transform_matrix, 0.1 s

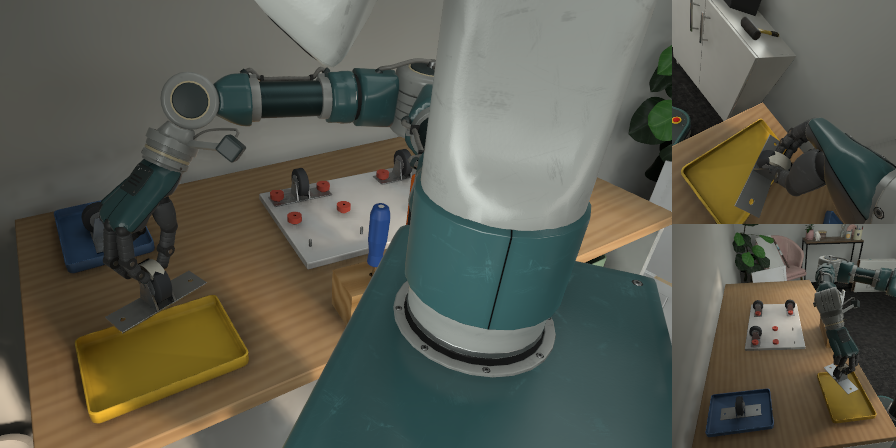R 465 -209 145, 0 -1 -100, 33 94 -1, 16, tips 15 32 124, 24 63 125, 7 63 125, -10 42 56, -22 42 51. Base. Camera 52 204 557, 29 -79 -54, -93 -36 3
matrix: -0.943 0.332 0.001 0.465 0.332 0.943 -0.009 -0.209 -0.004 -0.009 -1.000 0.145; gripper: 0.016; thumb: 0.015 0.032 0.124; index: 0.024 0.063 0.125; middle: 0.007 0.063 0.125; ring: -0.010 0.042 0.056; little: -0.022 0.042 0.051
base: 0.000 0.000 0.000

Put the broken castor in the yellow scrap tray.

matrix: -0.967 0.257 -0.001 0.455 0.257 0.967 -0.001 -0.192 0.000 -0.001 -1.000 0.123; gripper: 0.001; thumb: 0.017 0.049 0.117; index: 0.022 0.055 0.122; middle: 0.006 0.054 0.122; ring: -0.011 0.042 0.056; little: -0.021 0.041 0.051
